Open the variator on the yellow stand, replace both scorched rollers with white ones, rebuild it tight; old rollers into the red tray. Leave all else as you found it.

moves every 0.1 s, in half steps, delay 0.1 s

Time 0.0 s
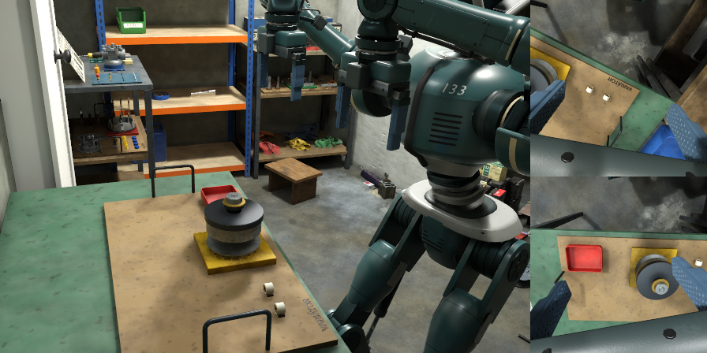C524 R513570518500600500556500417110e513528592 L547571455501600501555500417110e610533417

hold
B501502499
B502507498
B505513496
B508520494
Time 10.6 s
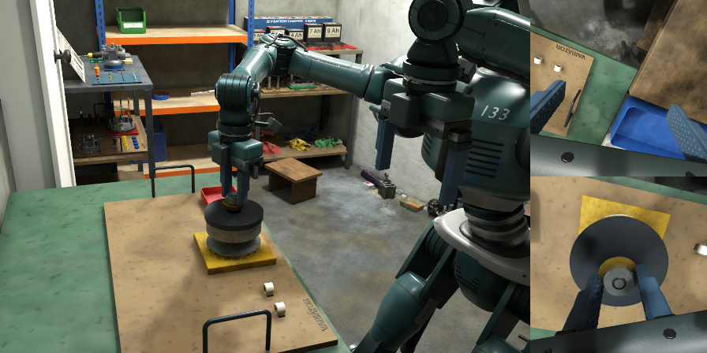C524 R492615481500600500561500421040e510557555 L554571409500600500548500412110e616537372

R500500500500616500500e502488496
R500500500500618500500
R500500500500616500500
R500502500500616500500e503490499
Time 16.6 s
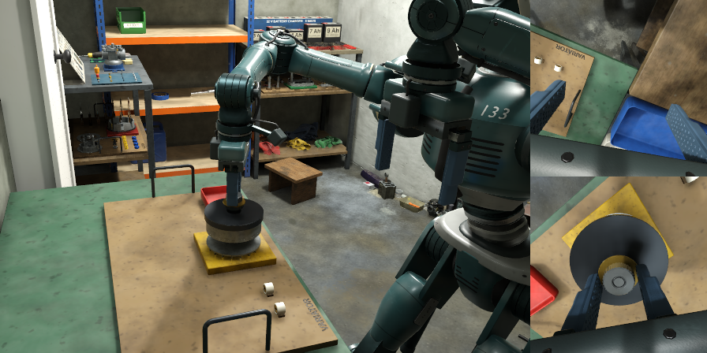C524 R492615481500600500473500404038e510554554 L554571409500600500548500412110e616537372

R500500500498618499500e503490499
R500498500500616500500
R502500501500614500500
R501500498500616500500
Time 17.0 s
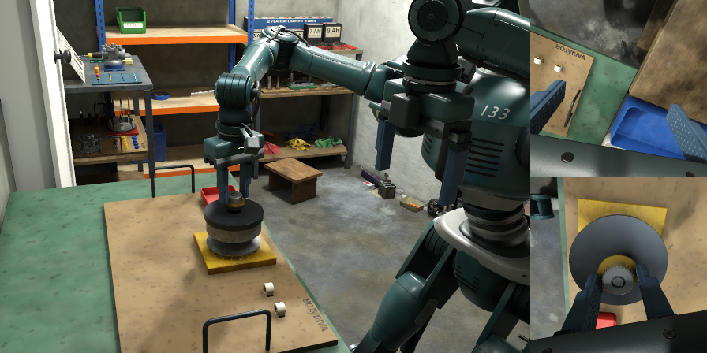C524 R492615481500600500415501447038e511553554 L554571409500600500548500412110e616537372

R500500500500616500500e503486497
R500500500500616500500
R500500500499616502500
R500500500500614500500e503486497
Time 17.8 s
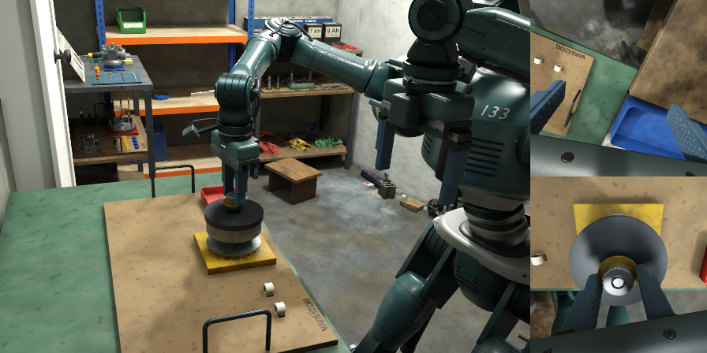C524 R492615481500600500456500590038e512548553 L554571409500600500548500412110e616537372

R500500500500616500500
R500498500500614500500
R500498500500616500500
R500500500500616500500e507480494
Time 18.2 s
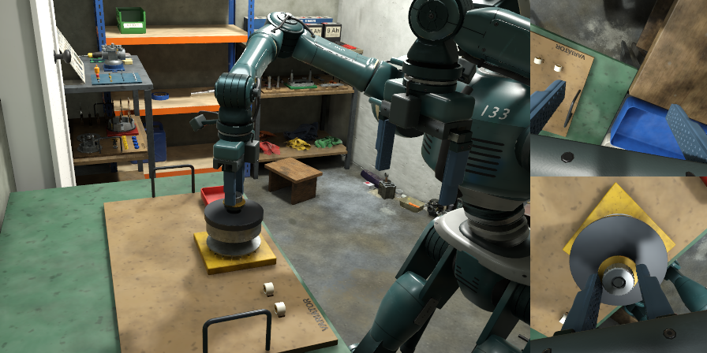C524 R492615481500600500536500593038e513545552 L554571409500600500548500412110e616537372

R500502500500616500500
R500500500500618500500
R500500500500602500462
R500498500500522500500
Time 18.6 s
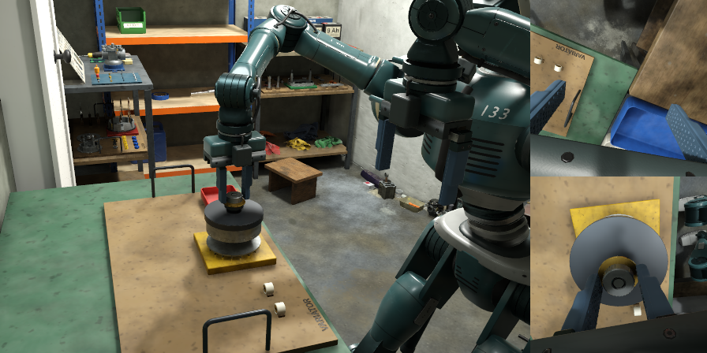C524 R492615481500600500596500528033e514541551 L554571409500600500548500412110e616537372

R500500500500438500500
R500500500500394500500e496512505
R500500500500384500500
R500500500500382500500
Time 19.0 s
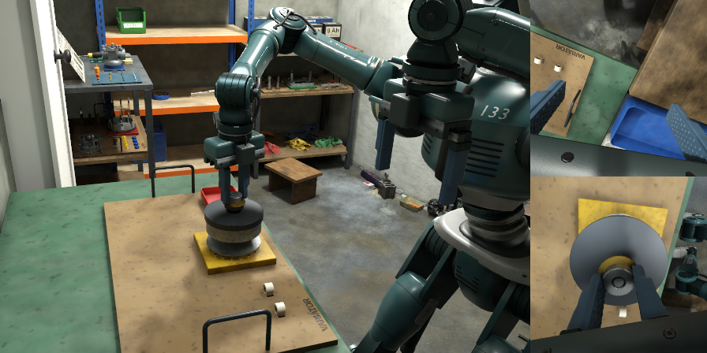C524 R492615481500600500563500577031e514543552 L554571409500600500548500412110e616537372

R500500500500384500500
R500500500500386500500
R500500500500384500500e497512503
R500500500500384500500
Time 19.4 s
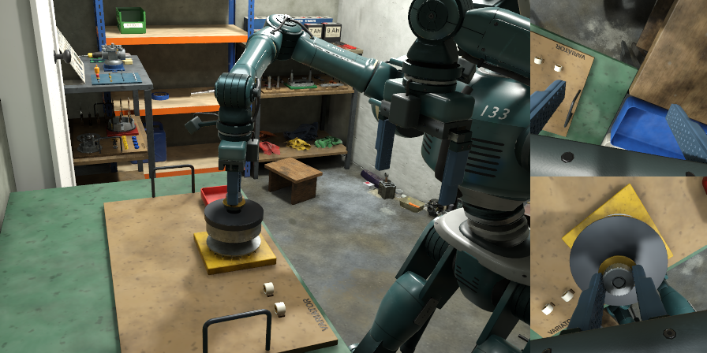C524 R492615481500600500496500600031e513546553 L554571409500600500548500412110e616537372

R500500500500384500500
R500500500500384500500
R500500500500382500500e497510503
R499500502500384500500
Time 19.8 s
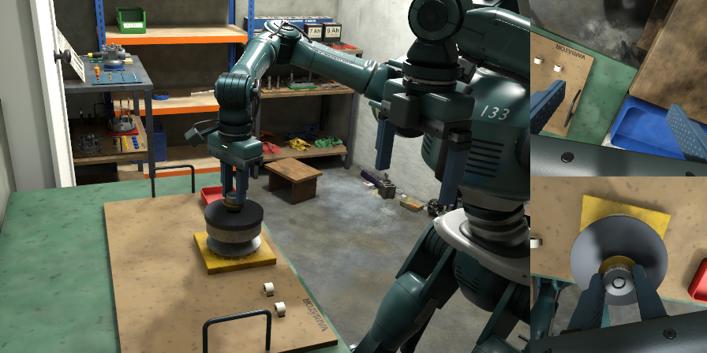C524 R492615481500600500417500555031e512550553 L554571409500600500548500412110e616537372

R499500502500384500500
R499500502500384500500
R500500500500382500500e499506502
R500500500500384500500
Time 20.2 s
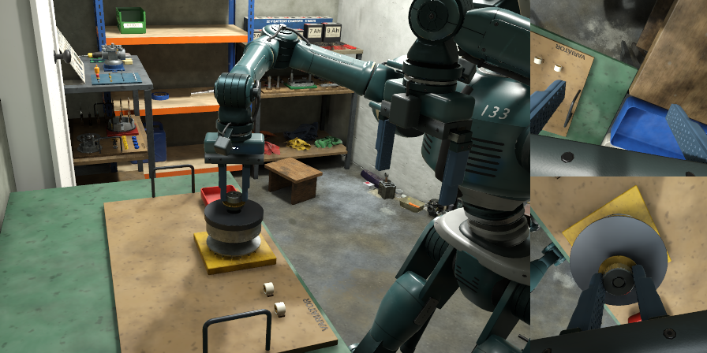C524 R492615481501600500401501486031e511552554 L554571409500600500548500412110e616537372

R500500500500384500500
R499500502500384500500
R499500502500384500500e498508504
R499500502500382500500
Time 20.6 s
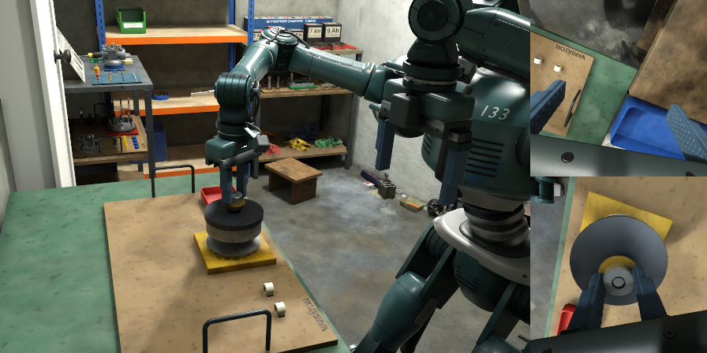C524 R492615481501600500445500417031e510554554 L554571409500600500548500412110e616537372

R500500500500384500500
R500500500500384500500
R500500500500384500500e499504502
R500500500500384500500
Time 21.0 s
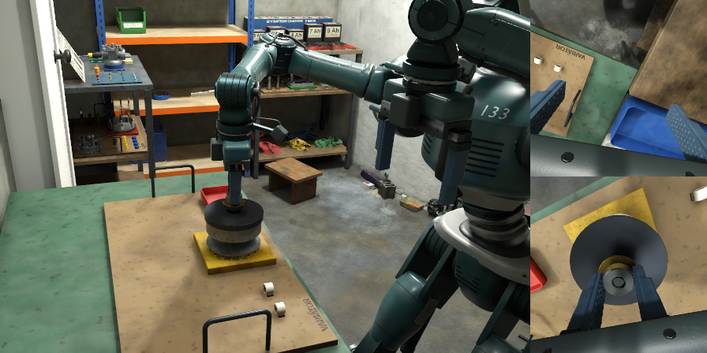C524 R492614481500600500525500403031e510556554 L554571409500600500548500412110e616537372

R500500500500392500500
R500500500500430500500
hold
hold
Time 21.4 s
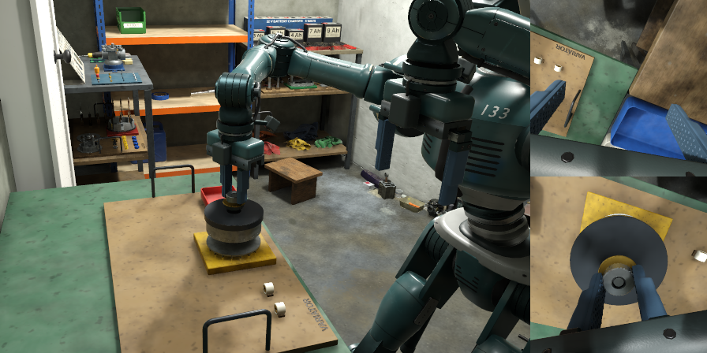C524 R492614481500600500576500436031e510557554 L554571409500600500548500412110e616537372

hold
R500500500500546500510
R500500500500592500508e503488499
R500500500500614500500
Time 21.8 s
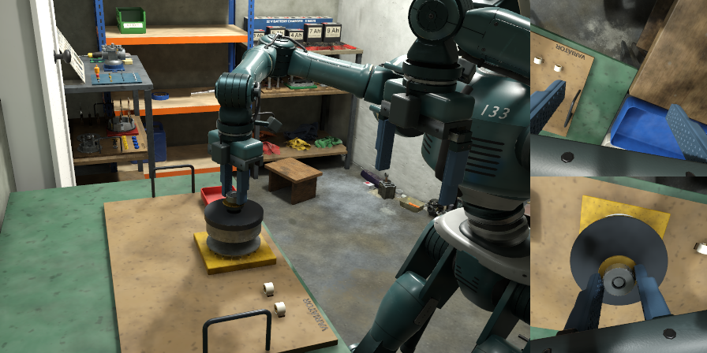C524 R492614481500600500561500421039e510557554 L554571409500600500548500412110e616537372

R500500500500616500500
R500500500500616500500
R500500500500616500500e504488502
R500500500499616502500
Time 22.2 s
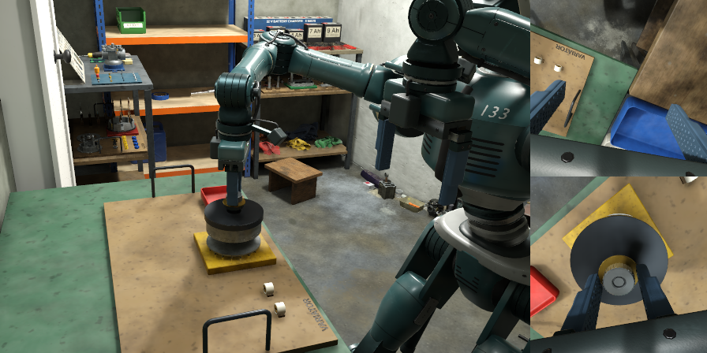C524 R492614481500600501482501402039e510555554 L554571409500600500548500412110e616537372

R500500500499616502500
R500500500500616500500
R500500500498616499500e503488499
R500500500500616500500
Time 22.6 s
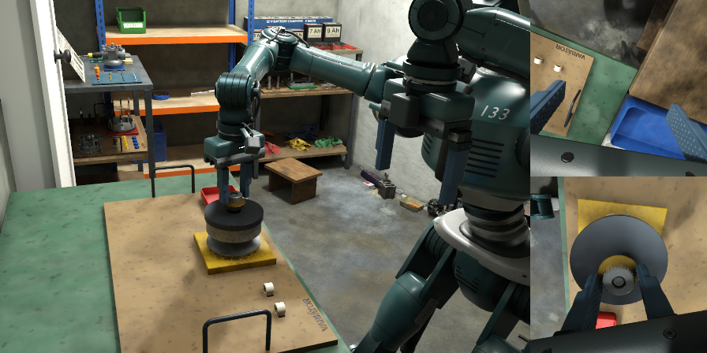C524 R492615481500600500415500447039e511554554 L554571409500600500548500412110e616537372

R500500500500616500500
R500500500500616500500e503486497
R500500500500616500500
R500500500500616500500
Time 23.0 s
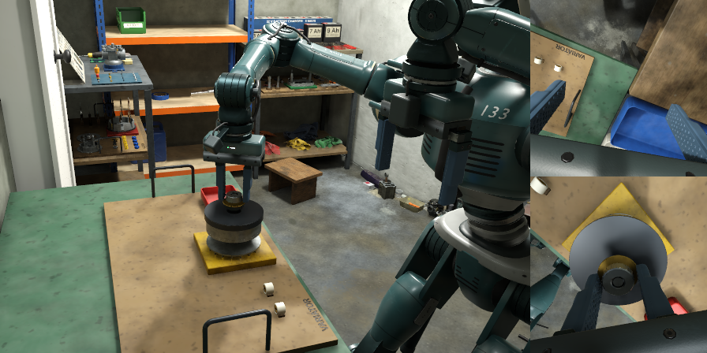C524 R492614481500600500407500538039e511550553 L554571409500600500548500412110e616537372

R500500500500614500500
R498500499500616500500e505484498
R500500500500616500500
R500500500500616500500
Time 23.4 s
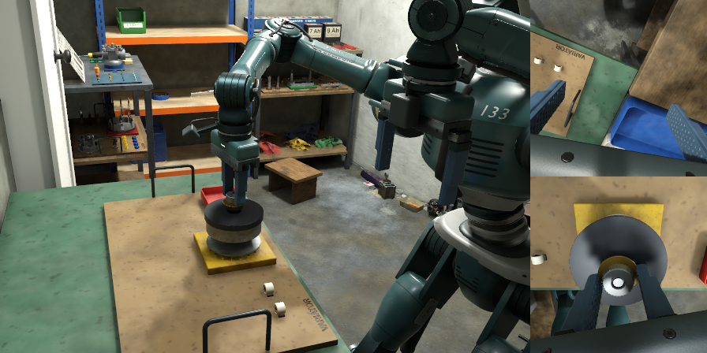C524 R492615481501600500456500590039e512548553 L554571409500600500548500412110e616537372

R500500500500616500500
R500500500500616500500e507480494
R500500500500616500500
R500498500500616500500
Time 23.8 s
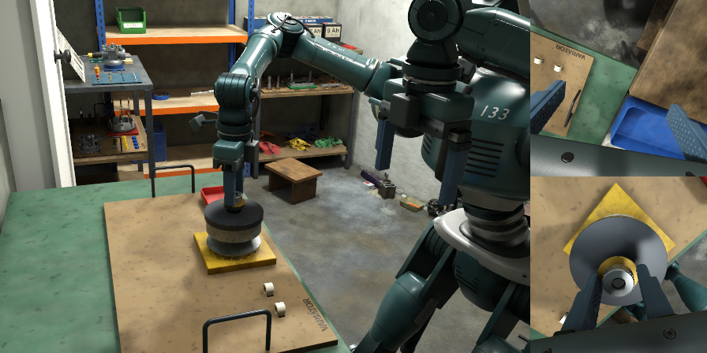C524 R492615481500600500537500593039e513545552 L554571409500600500548500412110e616537372

R500498500500616500500
R500500500500616500500
R500500500500600500461e506480492
R500500500500522500500
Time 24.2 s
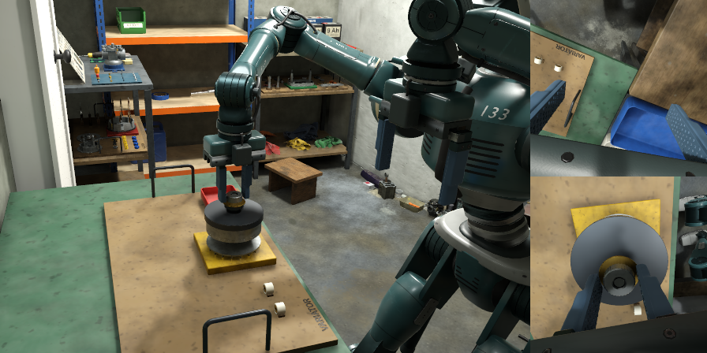C524 R492615481500600500593500536039e514542551 L554571409500600500548500412110e616537372

R500500500500440500500
R500500500500394500500
R500500500500384500500
R500500500500382500500
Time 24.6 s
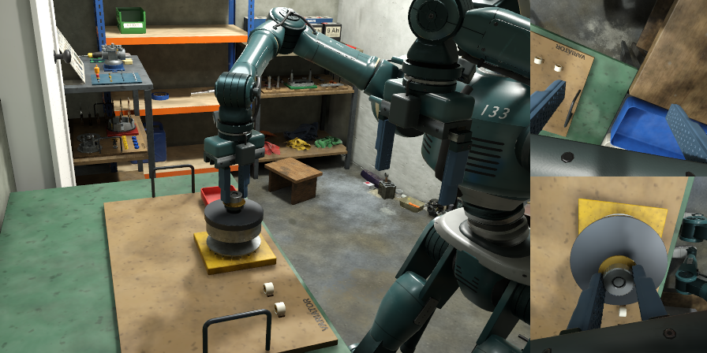C524 R492614481500600500563500577031e513544552 L554571409500600500548500412110e616537372

R500500500500384500500e497512503
R500500500500384500500
R500500500500384500500
R500500500500384500500
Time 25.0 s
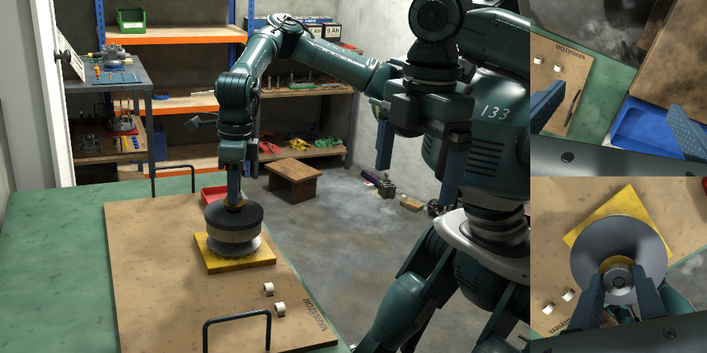C524 R492614481500600500496500600031e513546553 L554571409500600500548500412110e616537372

R500500500500384500500
R500500500500384500500e497508501
R500500500500384500500
R499500502500382500500
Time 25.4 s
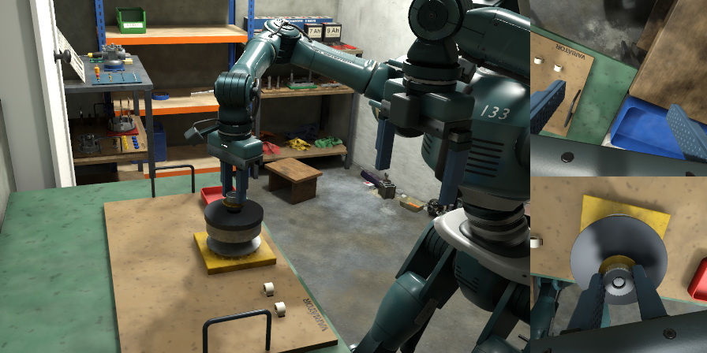C524 R492614481501600500423500564031e512549553 L554571409500600500548500412110e616537372

R499500502500384500500
R499500502499384502500e498508504
R499500502500384500500
R499500502500384500500
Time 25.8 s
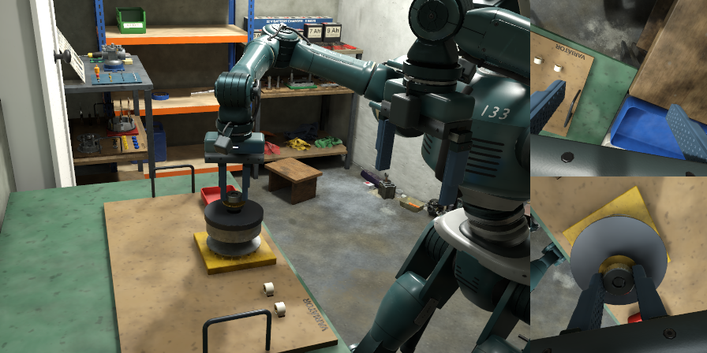C524 R492614481501600500403501475031e511552554 L554571409500600500548500412110e616537372

R499500502500384500500
R499500502500384500500e498506499
R499502502500384500500
R499502502499384502500
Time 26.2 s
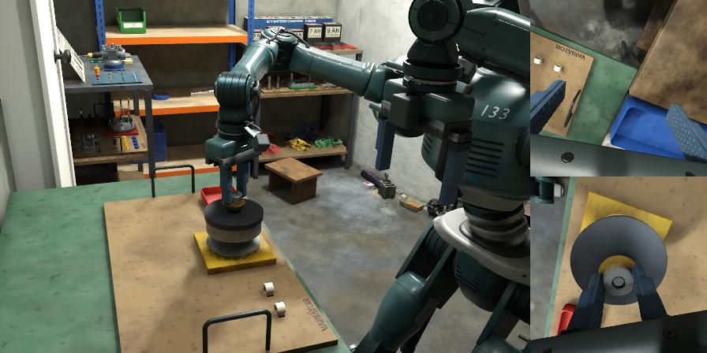C524 R492614481501600500445500417031e511554554 L554571409500600500548500412110e616537372

R499502502500384500500
R499500502500384500500
R500500500500384500500e499506502
R500502500500384500500
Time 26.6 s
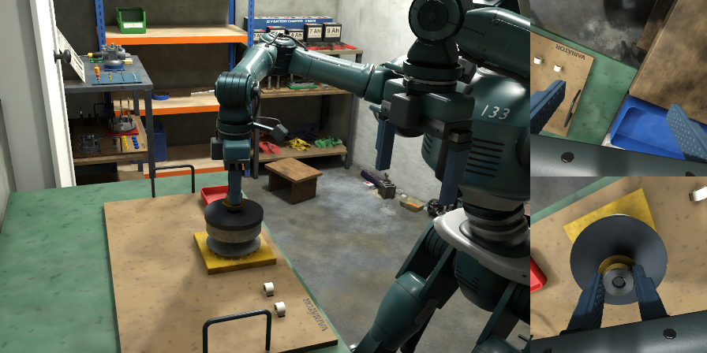C524 R492614481500600500535500406031e510556554 L554571409500600500548500412110e616537372

R500502500500392500500
R500502500500430500500
hold
hold
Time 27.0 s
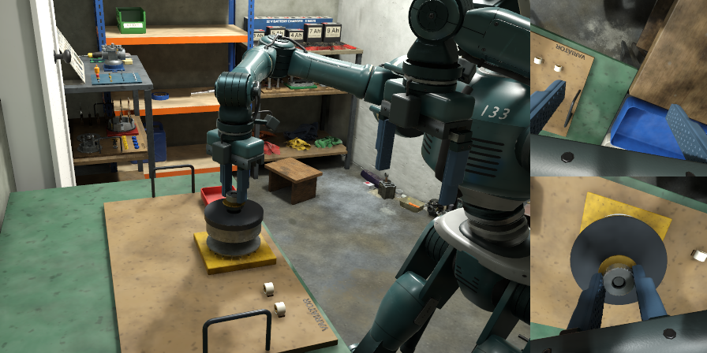C524 R492614481500600500576500435031e510558554 L554571409500600500548500412110e616537372

R500502500500500500500
R500502500500508500510
R500502500500546500508e502492501
R500502500500588500500
R500502500500612500500
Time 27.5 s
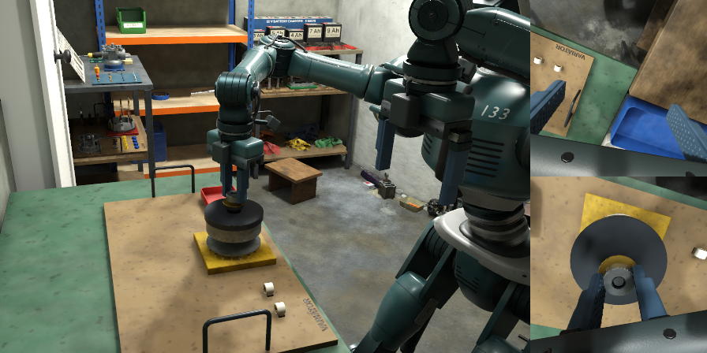C524 R492614481500600500568500427031e510557554 L554571409500600500548500412110e616537372

R500502500500616500500e503488499
R500502500500616500500
R500498500499616502500
R500498500500616500500
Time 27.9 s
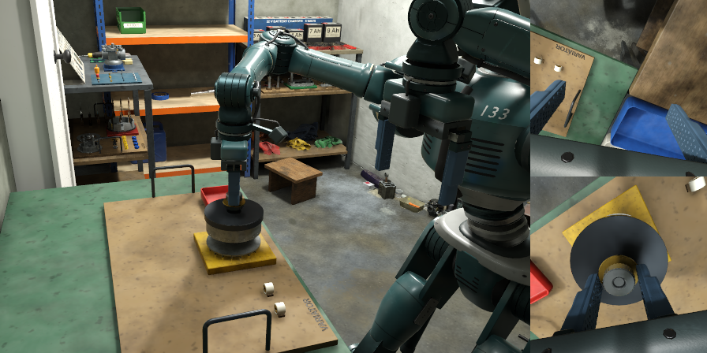C524 R492614481500600500483500401039e510555554 L554571409500600500548500412110e616537372

R498498499500616500500e503488499
R498500499500616500500
R500500500500616500500
R502500501500616500500e503486497
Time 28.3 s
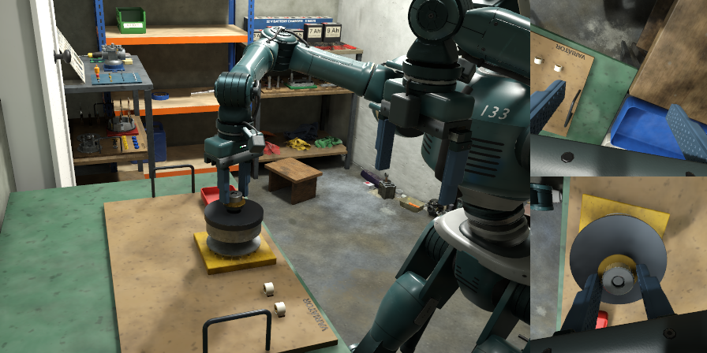C524 R492614481500600500422500438039e511553554 L554571409500600500548500412110e616537372

R500500500500616500500
R500500500499616502500
R500500500500618500500
R500500500500616500500e503486497
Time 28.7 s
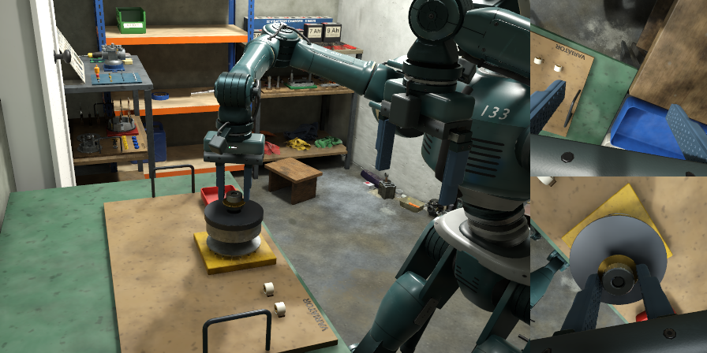C524 R492614481500600500401500517039e511551554 L554571409500600500548500412110e616537372

R500500500500616500500
R500500500500616500500
R500500500500616500500e505484498
R500500500500616500500
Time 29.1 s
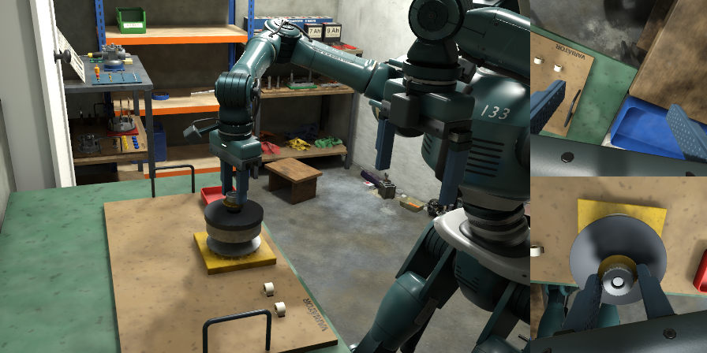C524 R492614481500600500447500585039e512549553 L554571409500600500548500412110e616537372

R500498500500616500500
R500500500500616500500
R500500500500616500500e507480494
R500500500500616500500
